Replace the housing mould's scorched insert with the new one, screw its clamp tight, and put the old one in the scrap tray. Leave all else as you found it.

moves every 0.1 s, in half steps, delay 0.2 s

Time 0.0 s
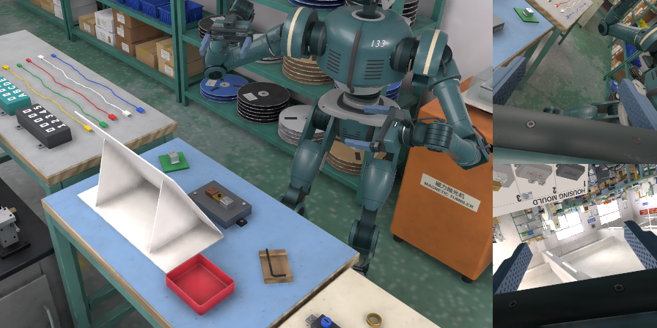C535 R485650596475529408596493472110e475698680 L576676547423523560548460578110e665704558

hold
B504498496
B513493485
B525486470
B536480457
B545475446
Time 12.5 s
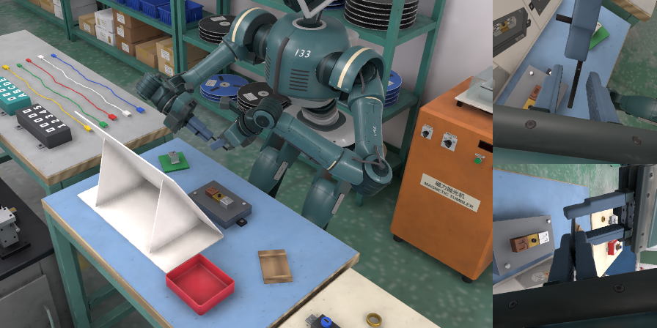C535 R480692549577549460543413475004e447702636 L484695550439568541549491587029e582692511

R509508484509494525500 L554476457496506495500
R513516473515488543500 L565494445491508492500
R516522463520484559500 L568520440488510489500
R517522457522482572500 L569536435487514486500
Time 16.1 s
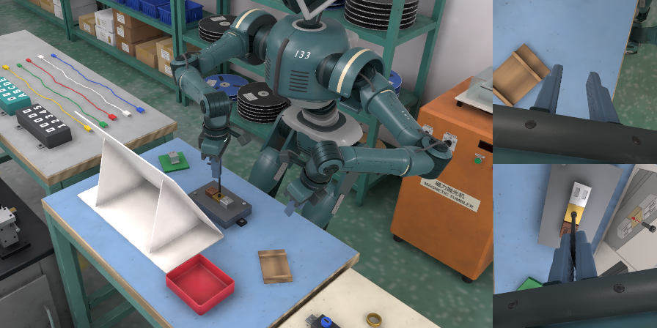C535 R484713534500600500474500403004e459669604 L534713502474593527572500569029e617680513

R500510500
R500510500
R500508500
hold
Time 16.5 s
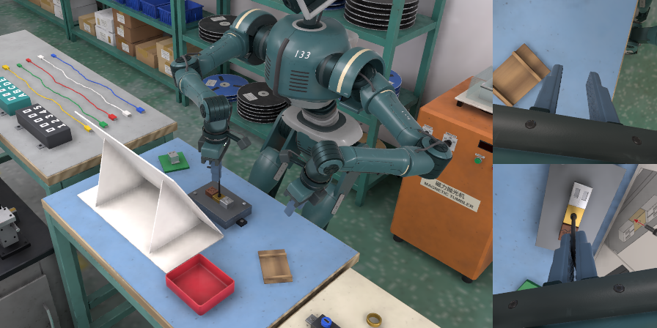C535 R484715534500600500474500403005e459670604 L534713502474593527572500569029e617680513

hold
R499504497500478500500
R499502497500454500500
R500502496500428500500
R501502494500408500500
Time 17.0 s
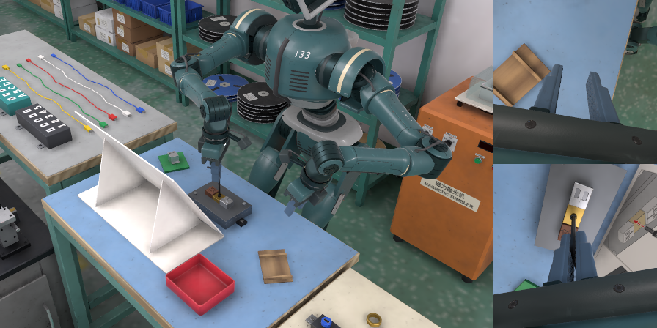C535 R484715534500600500485500401004e459669604 L534713502474593527572500569029e617680513

R504502493500398500500
R504502493500396500500
R506502494499396497500
R505502496499396497500
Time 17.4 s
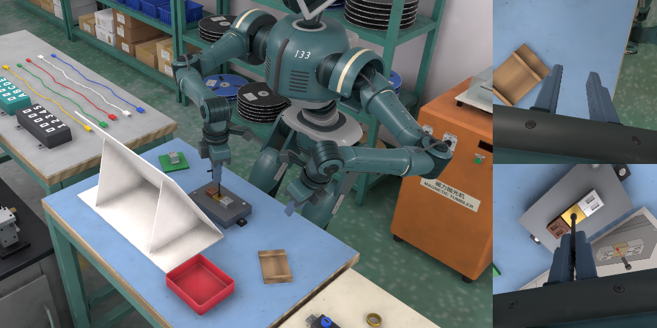C535 R485715533499600500550501413004e460668603 L534713502474593527572500569029e617680513

R506502497498396499500
R508502498500396500500
R507502499500396500500
R506502501500396500500
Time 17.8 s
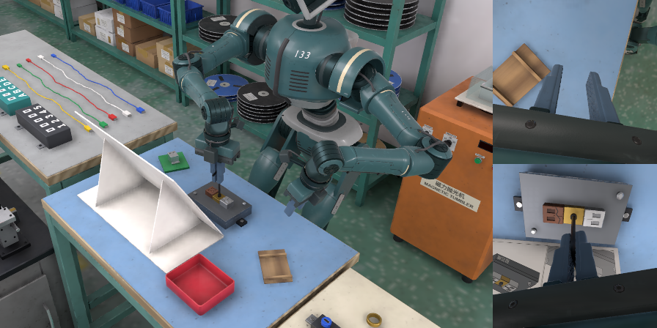C535 R486715532500600500596500473004e461667602 L534713502474593527572500569029e617680513

R508502502501396498500
R507502504501396498500
R506502506500398500500
R504502505500398500500
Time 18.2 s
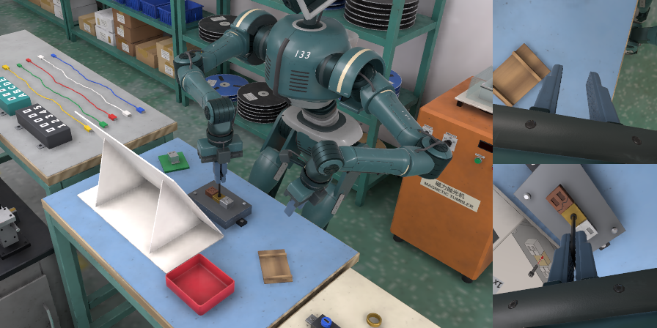C535 R487715532500600500588500548004e461666602 L534713502474593527572500569029e617680513

R503502506501396498500
R502502505501396498500
R501502507501398498500
R501502507501398498500
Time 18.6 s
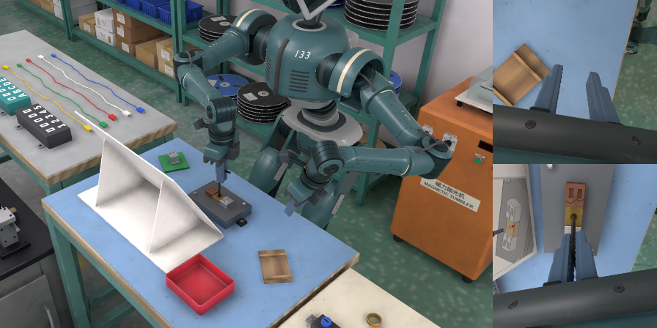C535 R488715533500600500529500596004e460665603 L534713502474593527572500569029e617680513

R498502508500398500500
R496502507500398500500
R494502506501398498500
R495502504501398498500
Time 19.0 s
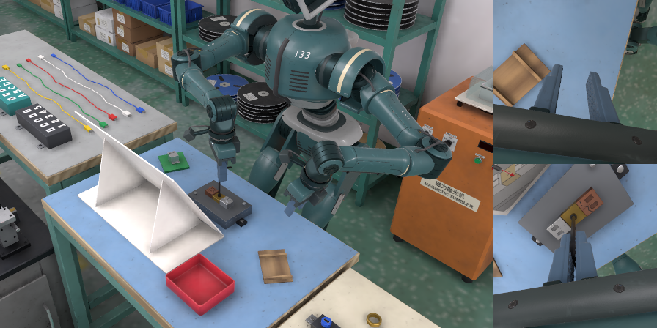C535 R488715535500600500454500589004e459665604 L534713502474593527572500569029e617680513

R494502503500396500500
R494502503500398500500
R493502501500398500500
R493500501500406500500
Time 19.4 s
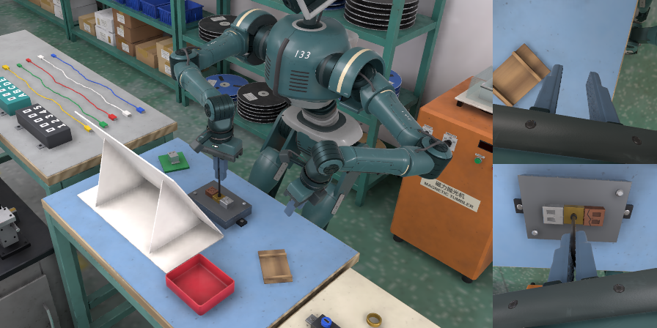C535 R487715536500600500405500532004e458664605 L534713502474593527572500569029e617680513

R497496501
R500490500500502500500
R504488500502554501500 L500500500
R507494499502590501500
